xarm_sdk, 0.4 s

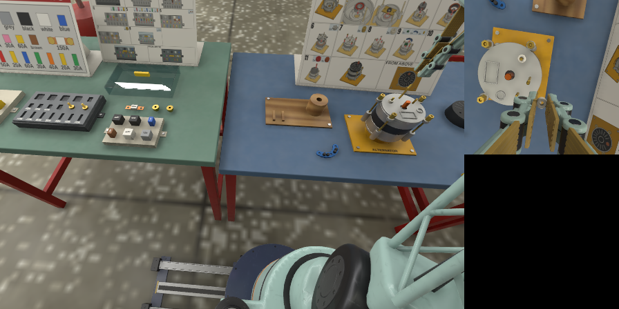R 643 -336 1048, 2 -2 -100, 100 -1 2, 14. Base. Camera 49 215 1443, 53 3 -85, 7 -100 0
arm.set_servo_cartesian([643.1, -335.8, 1048.1, 179.0, 1.1, 89.6])
arm.set_gripper_position(69)
base.move(0.0, 0.0, 0.0)

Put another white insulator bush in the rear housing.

arm.set_servo_cartesian([618.3, -313.9, 1037.1, 180.0, 0.3, 89.1])
arm.set_gripper_position(33)
base.move(0.0, -0.1, 0.0)
